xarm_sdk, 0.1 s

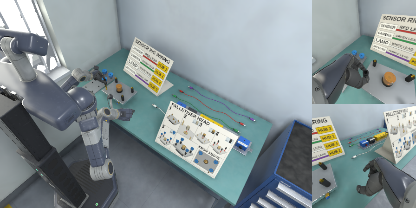R 380 -220 114, 56 33 -76, 48 -88 -3, 32, tips 15 14 124, 16 79 125, 6 43 74, -10 40 66, -21 39 60. L 509 57 154, 35 -44 -83, -78 -62 0, 6, tips 15 -31 124, 16 -60 126, 7 -45 63, -10 -42 56, -22 -42 51. Base. Camera -296 -754 1176, 59 29 -76, 48 -88 4
right.set_servo_cartesian([379.8, -220.4, 113.6, -177.9, -40.1, 27.2])
right.set_gripper_position(282)
right.move_thumb(14.8, 14.4, 124.4)
right.move_index(15.5, 79.1, 125.3)
right.move_middle(6.2, 43.4, 74.4)
right.move_ring(-9.7, 39.9, 66.2)
right.move_little(-21.1, 38.9, 59.6)
left.set_servo_cartesian([509.4, 56.8, 154.2, -179.9, -33.9, -51.8])
left.set_gripper_position(53)
left.move_thumb(14.8, -31.4, 123.9)
left.move_index(15.5, -59.9, 125.7)
left.move_middle(6.7, -44.9, 62.8)
left.move_ring(-10.0, -42.0, 56.3)
left.move_little(-21.8, -41.6, 50.9)
base.move(0.0, 0.0, 0.0)

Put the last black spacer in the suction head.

right.set_servo_cartesian([379.8, -220.3, 113.6, -177.9, -40.1, 27.3])
right.set_gripper_position(281)
right.move_thumb(15.4, 13.7, 124.4)
right.move_index(15.5, 79.3, 125.3)
right.move_middle(6.2, 43.3, 74.4)
right.move_ring(-9.8, 39.9, 65.6)
right.move_little(-20.9, 38.8, 59.7)
left.set_servo_cartesian([509.0, 56.4, 148.7, -179.9, -33.9, -51.8])
left.set_gripper_position(0)
left.move_thumb(16.7, -45.3, 120.1)
left.move_index(17.7, -45.2, 120.7)
left.move_middle(6.6, -45.0, 63.2)
left.move_ring(-10.5, -41.5, 56.9)
left.move_little(-21.1, -40.8, 51.4)
base.move(0.1, -0.1, 0.0)
